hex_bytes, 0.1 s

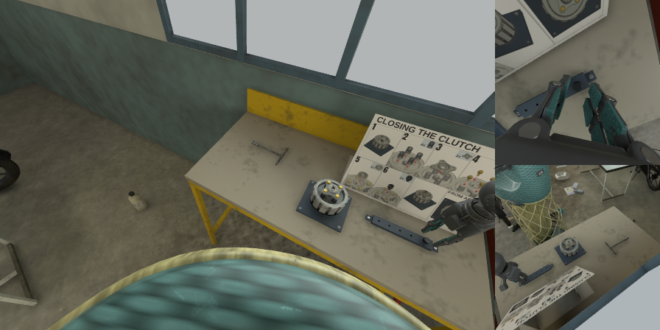R 601 655 253, 1 100 0, 25 0 -97, 34. Base. Camera 729, 0 77 63, 100 0 0

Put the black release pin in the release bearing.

7F47FE870800800800B71800800800
